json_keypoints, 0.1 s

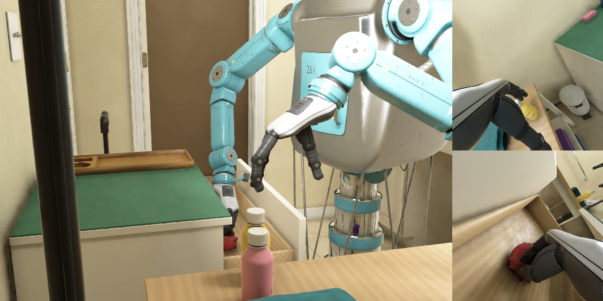R 293 -224 637, 17 -3 -99, 17 98 0, 4, tips 15 35 125, 21 53 126, 4 55 125. L 407 311 963, 0 0 -100, -100 0 0, 96, tips 15 12 123, 21 -106 124, 4 -106 125. Base. Camera 797 955 1185, -38 -89 -23, -92 40 -1
{"right": {"points": [272.8, -220.4, 755.2, 291.0, -236.0, 637.0, 295.1, -212.8, 636.9], "thumb": [15.1, 35.3, 124.6], "index": [20.9, 53.0, 125.8], "middle": [4.3, 54.7, 125.1]}, "left": {"points": [407.7, 311.2, 1083.2, 349.3, 311.1, 963.3, 465.3, 311.1, 963.0], "thumb": [15.1, 12.0, 123.1], "index": [21.2, -105.7, 124.2], "middle": [4.1, -106.2, 125.3]}, "base": [0.0, 0.0, 0.000]}

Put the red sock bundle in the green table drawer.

{"right": {"points": [273.0, -220.3, 755.1, 290.8, -236.6, 636.9, 295.2, -211.8, 636.8], "thumb": [15.1, 34.3, 124.6], "index": [20.9, 56.0, 125.8], "middle": [4.3, 58.7, 125.1]}, "left": {"points": [407.8, 311.2, 1083.0, 349.4, 311.1, 963.2, 465.4, 311.1, 962.8]}}
